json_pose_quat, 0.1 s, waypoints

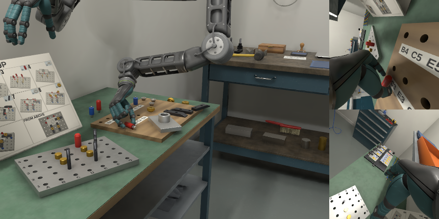R 634 -48 371, 0 0 -100, 100 0 0, 96, tips 15 -12 123, 21 106 124, 4 106 125, -13 107 122. L 298 19 33, 19 55 -81, -94 33 0, 19, tips 15 -23 124, 15 -71 125, 7 -43 74, -10 -40 66. Base. Camera 1303 565 471, -88 -35 -32, -38 93 1
{"right": {"position": [0.634, -0.048, 0.371], "rotation": [0.000, 0.707, 0.707, 0.000], "gripper": 0.096, "thumb": [0.015, -0.012, 0.123], "index": [0.021, 0.106, 0.124], "middle": [0.004, 0.106, 0.125], "ring": [-0.013, 0.107, 0.122]}, "left": {"position": [0.298, 0.019, 0.033], "rotation": [0.251, -0.548, 0.777, 0.180], "gripper": 0.019, "thumb": [0.015, -0.023, 0.124], "index": [0.015, -0.071, 0.125], "middle": [0.007, -0.043, 0.074], "ring": [-0.010, -0.040, 0.066]}, "base": [0.000, 0.000, 0.000]}

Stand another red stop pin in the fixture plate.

{"right": {"position": [0.634, -0.048, 0.370]}, "left": {"position": [0.296, 0.017, 0.033], "rotation": [0.338, -0.523, 0.744, 0.241], "gripper": 0.020, "thumb": [0.015, -0.022, 0.124], "index": [0.014, -0.071, 0.126]}}
